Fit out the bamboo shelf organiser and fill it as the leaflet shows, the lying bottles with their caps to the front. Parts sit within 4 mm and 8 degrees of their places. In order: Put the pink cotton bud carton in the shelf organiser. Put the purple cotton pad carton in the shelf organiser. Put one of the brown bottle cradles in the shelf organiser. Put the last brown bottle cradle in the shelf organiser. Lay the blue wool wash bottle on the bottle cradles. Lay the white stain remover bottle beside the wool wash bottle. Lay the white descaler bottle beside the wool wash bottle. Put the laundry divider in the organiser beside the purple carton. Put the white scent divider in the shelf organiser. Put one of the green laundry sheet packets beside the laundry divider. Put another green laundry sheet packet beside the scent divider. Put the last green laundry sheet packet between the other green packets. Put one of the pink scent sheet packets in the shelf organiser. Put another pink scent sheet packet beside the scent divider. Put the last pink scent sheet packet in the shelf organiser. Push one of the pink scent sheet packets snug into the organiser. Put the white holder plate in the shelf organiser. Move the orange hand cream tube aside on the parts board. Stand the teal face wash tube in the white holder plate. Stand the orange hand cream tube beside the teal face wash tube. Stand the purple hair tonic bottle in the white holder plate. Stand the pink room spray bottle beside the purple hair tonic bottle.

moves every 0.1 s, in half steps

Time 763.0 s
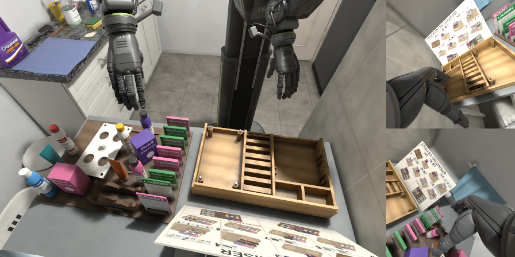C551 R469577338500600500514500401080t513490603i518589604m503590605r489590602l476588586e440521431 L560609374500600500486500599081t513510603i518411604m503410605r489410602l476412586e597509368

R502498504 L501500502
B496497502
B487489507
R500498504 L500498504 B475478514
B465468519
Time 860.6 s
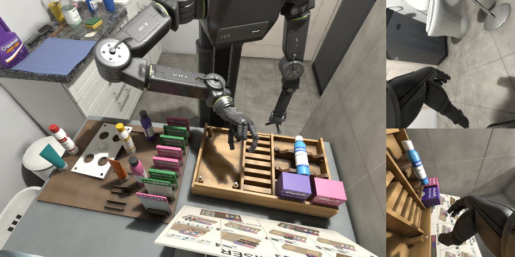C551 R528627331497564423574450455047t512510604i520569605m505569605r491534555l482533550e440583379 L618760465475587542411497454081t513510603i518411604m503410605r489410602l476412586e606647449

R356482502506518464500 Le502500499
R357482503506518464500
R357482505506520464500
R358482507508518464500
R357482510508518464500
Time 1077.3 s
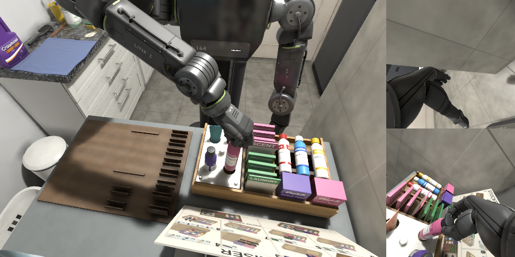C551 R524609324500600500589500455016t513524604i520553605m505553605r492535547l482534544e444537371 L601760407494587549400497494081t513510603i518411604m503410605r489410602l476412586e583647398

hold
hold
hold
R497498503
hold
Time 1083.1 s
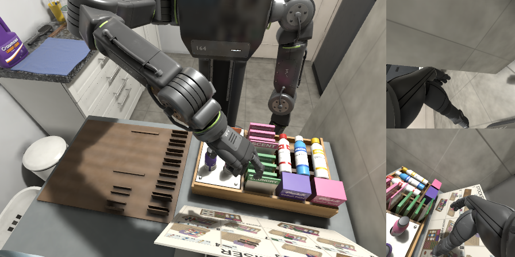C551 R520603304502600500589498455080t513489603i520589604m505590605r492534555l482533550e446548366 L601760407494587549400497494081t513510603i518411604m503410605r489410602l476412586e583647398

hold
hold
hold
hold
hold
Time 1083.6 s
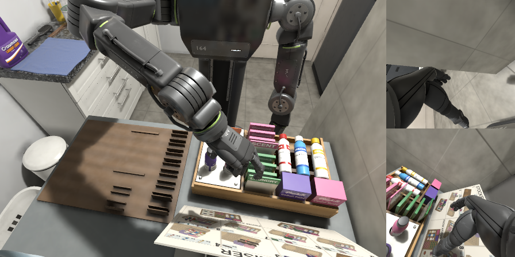C551 R520603304502600499589498455080t513489603i520589604m505590605r492534555l482533550e446548366 L601760407494587549400497494081t513510603i518411604m503410605r489410602l476412586e583647398

hold
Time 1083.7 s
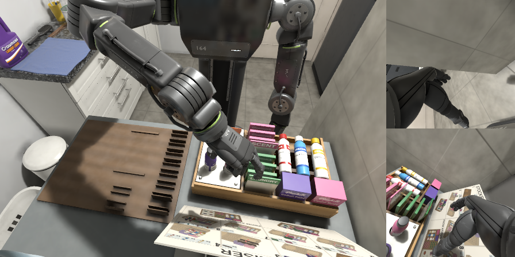C551 R520603304502600499589498455080t513489603i520589604m505590605r492534555l482533550e446548366 L601760407494587549400497494081t513510603i518411604m503410605r489410602l476412586e583647398

hold
hold
hold
hold
hold
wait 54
done
